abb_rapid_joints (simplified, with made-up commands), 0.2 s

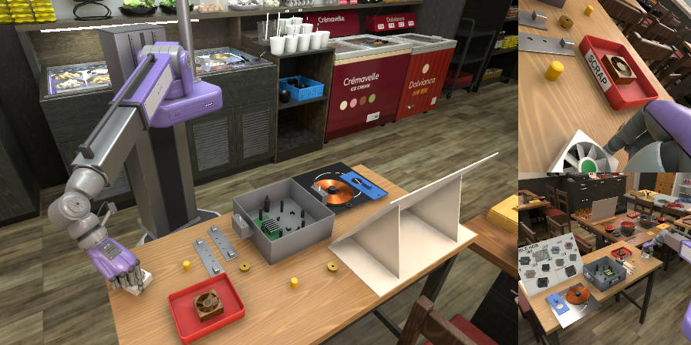R joints 51 77 223 38 -66 -81, 582 -485 23, 0 0 -100, 95 30 0, 28, tips 15 13 122, 15 79 123, 7 33 78, -8 29 71, -16 31 61. Torso joints 706. Base. Camera 1161 -621 668, -59 60 -54, 71 70 0
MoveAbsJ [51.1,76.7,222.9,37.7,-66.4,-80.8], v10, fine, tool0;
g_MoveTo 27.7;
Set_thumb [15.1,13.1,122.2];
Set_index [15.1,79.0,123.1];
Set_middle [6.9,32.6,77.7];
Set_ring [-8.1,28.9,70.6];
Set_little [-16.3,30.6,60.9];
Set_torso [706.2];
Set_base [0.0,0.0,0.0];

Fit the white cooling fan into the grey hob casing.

MoveAbsJ [51.1,77.0,221.7,37.6,-66.7,-80.6], v30, fine, tool0;
g_MoveTo 12.7;
Set_thumb [16.0,27.2,120.1];
Set_index [16.0,66.0,122.6];
Set_middle [6.9,31.6,73.7];
Set_ring [-8.1,27.9,66.6];
Set_little [-16.3,30.7,57.9];
